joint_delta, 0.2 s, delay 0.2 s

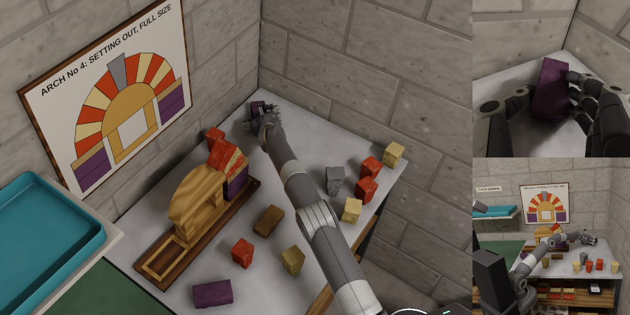R joints -2 68 -18 41 -9 16 101, 1046 -124 42, 83 -25 -50, -19 -97 16, 53, tips 0 -38 176, 30 33 178, 0 38 178, -30 33 178. Torso joints 564. Base. Camera -118 476 1376, 59 -25 -77, -40 -92 -1

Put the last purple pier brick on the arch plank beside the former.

R523474553504468524464483t500523493i500490498m500483496r500488497
